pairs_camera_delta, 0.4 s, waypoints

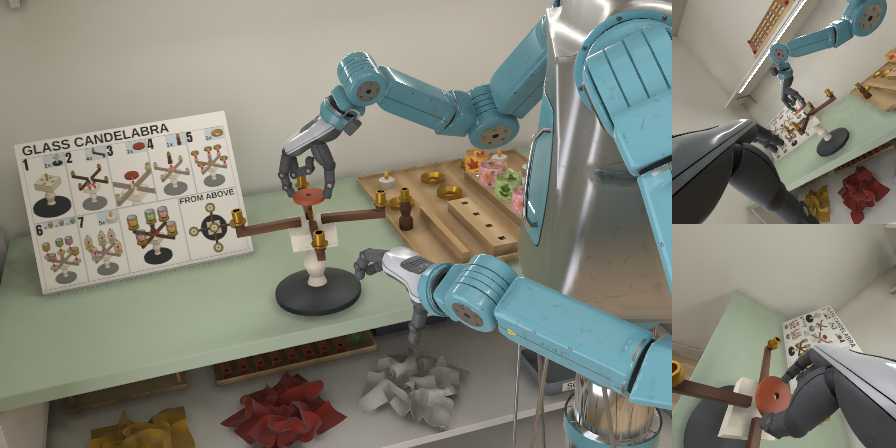R -47 -58 1391, 8 90 44, -96 -4 26, 32, tips 16 15 125, 15 79 125, 6 44 65. L 76 109 1110, -25 58 77, 53 75 -39, 96, tips 15 12 123, 21 -106 124, 4 -106 125. Base. Camera 763, -8 -90 -44

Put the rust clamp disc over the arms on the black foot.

R: position x=+0 y=+6 z=+4 rotation rx=-0.4 ry=-0.1 rz=+0.3 grip=-15 thumb thumb_x=+0 thumb_y=+6 thumb_z=-1 index index_x=+0 index_y=-6 index_z=-1 middle middle_x=+0 middle_y=+0 middle_z=+0 | L: position x=+0 y=+0 z=+0
